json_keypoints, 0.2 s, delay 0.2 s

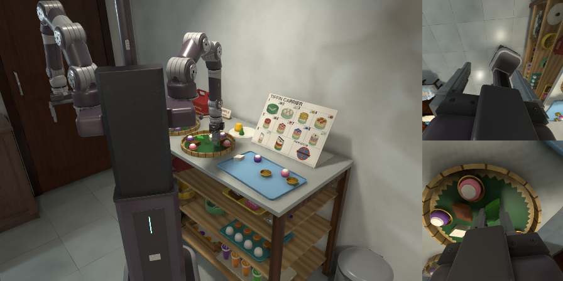R 320 -374 49, -1 0 -100, -88 47 1, 30. L 315 364 269, -1 0 -100, 27 -96 0, 94. Base. Camera -1199 -86 790, 89 -15 -43, -18 -98 -3
{"right": {"points": [321.1, -374.5, 168.9, 342.3, -385.8, 48.7, 298.2, -362.1, 49.1]}, "left": {"points": [315.1, 364.5, 389.0, 329.7, 309.3, 269.1, 299.3, 419.1, 268.9]}, "base": [0.0, 0.0, 0.000]}

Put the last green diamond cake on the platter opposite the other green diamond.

{"right": {"points": [322.2, -376.0, 146.1, 343.4, -387.4, 26.0, 299.9, -363.8, 26.3]}, "left": {"points": [314.0, 364.4, 389.2, 328.8, 309.2, 269.3, 298.4, 419.0, 269.1]}}
